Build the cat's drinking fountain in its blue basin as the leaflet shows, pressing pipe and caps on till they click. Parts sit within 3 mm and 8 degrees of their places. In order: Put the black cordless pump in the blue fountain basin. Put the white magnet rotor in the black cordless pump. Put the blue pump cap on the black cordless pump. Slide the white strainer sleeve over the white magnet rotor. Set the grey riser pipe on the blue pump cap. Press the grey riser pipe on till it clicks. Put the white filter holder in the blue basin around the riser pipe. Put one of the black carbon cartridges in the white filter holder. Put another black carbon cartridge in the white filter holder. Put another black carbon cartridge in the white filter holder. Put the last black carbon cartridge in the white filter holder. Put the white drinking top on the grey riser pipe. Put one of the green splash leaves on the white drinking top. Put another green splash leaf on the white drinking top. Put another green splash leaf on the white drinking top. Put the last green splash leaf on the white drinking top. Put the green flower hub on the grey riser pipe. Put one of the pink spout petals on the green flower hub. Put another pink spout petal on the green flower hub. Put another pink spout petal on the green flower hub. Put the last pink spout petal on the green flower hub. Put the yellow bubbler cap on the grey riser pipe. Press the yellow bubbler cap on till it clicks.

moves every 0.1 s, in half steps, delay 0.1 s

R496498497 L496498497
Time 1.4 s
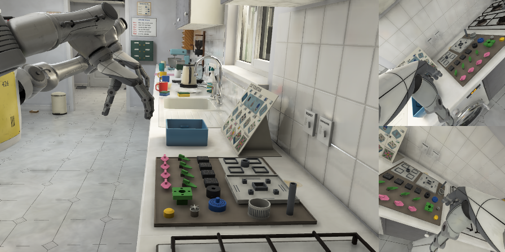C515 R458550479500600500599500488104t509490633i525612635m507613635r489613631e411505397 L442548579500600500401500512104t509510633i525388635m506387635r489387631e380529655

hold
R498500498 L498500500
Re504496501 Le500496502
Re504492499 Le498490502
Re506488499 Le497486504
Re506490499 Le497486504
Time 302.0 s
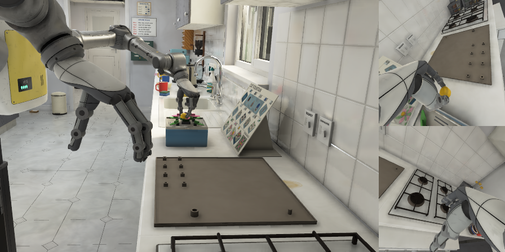C515 R468543382500600500597500475104t509490633i525612635m506613635r489613631e359479371 L497575604489599499425492566011t515469634i520431635m507451568r489453560e412498665

L505482630t507469488i502531486e470478512
L505490622501498504500t507469488
L504498610t507471489i505528488
L503514577t507472490i505527490
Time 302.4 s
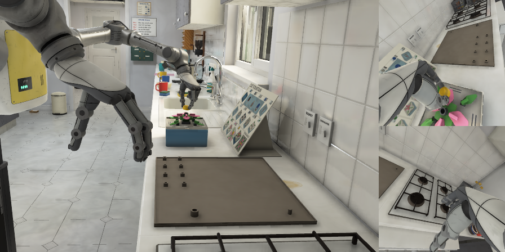C515 R468543382500600500597500475104t509490633i525612635m506613635r489613631e359479371 L498573631486599499425490565012t515469634i517431635m507451568r489453560e406495667

L500524542t507474491i504526490
L500520516t507474491
Lt507474491
Lt507475491i504525490
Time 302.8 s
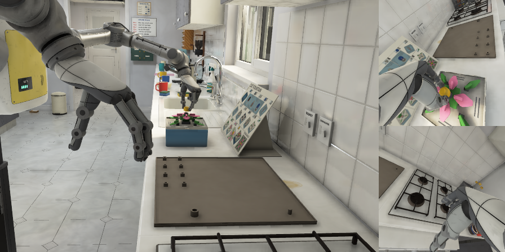C515 R468543383500600500597500475104t509490633i525612635m506613635r489613631e359479371 L499577636486599499425490565012t515469634i516431635m507452568r489453560e406497668

Lt507475492i504524491
L496498501t507475492
Lt507474491i505525490
Lt507474491
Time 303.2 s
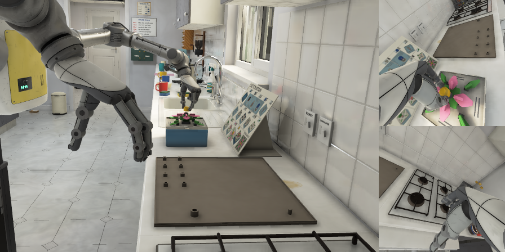C515 R468543382500600500597500475104t509490633i525612635m506613635r489613631e359479371 L498577636486599500425489565012t515469634i517431635m507451568r489453560e406497668

L496500497t507474491i504525490
Lt508469488i503530487
Lt508465485i503534484
Lt508465485i506532485
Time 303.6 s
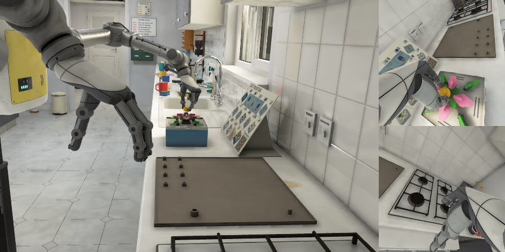C515 R468543382500600500597500475104t509490633i525612635m506613635r489613631e359479371 L498577636486599500425489565012t515469634i516431635m507452568r489453560e406497668

Lt508467487i506531487
L498500502498500500500t508469488i505530487
L498506502494498499500t507470488i505529488
L500510502t508472490i505527490
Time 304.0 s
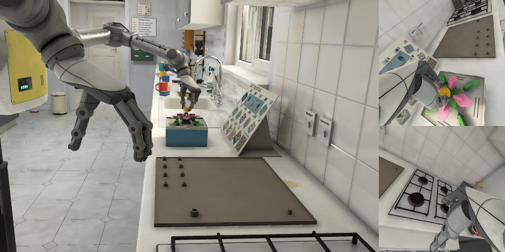C515 R468543382500600500597500475104t509490633i525612635m506613635r489613631e359479371 L498578636486599498424491565011t515469634i519431635m507452568r489453560e406498668

L498508500t507474491i502526490
L498504500t508470488i500531486
L498504500t508469488
L496504501t508471489i504529488
